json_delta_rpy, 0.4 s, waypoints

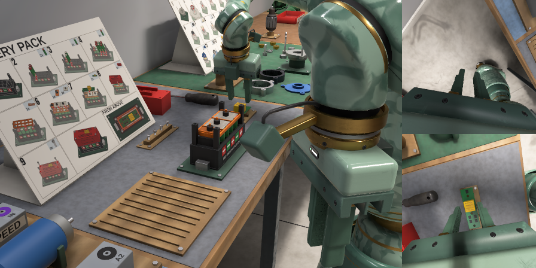R 345 -270 56, -13 -22 -97, -87 49 0, 37. L 364 486 176, 0 0 -100, 14 -99 0, 21. Base. Camera 509 838 467, -5 -90 -42, -100 6 0

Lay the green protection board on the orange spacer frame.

{"right": {"position": {"x": 0.0, "y": 0.1, "z": -24.5}}, "left": {"position": {"x": 0.0, "y": 0.1, "z": 0.1}}, "base": {"forward": 0.1, "left": 0.0, "turn_left": 0.0}}
